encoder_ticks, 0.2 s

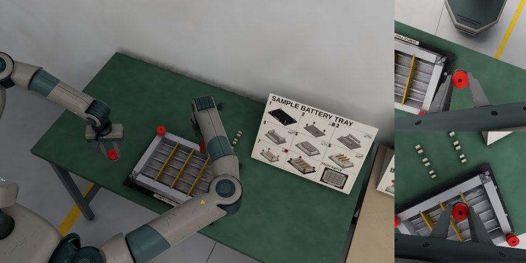R joints 91 38 -89 80 -89 91 -103, 704 -280 145, 0 1 -100, -57 -82 0, 36. L joints 114 17 -112 112 -73 69 115, 512 23 172, 0 0 -100, -47 88 0, 34. Torso joints 672. Base. Camera -57 -667 1455, 51 28 -81, 44 -90 -3
3088,2485,1032,2959,1035,3088,871,36,3346,2244,769,3321,1212,2830,3357,34,672,0,0,2048

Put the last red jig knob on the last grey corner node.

3080,2508,1033,2872,1024,3084,507,27,3334,2166,746,3276,1212,2789,3627,25,672,0,0,2048
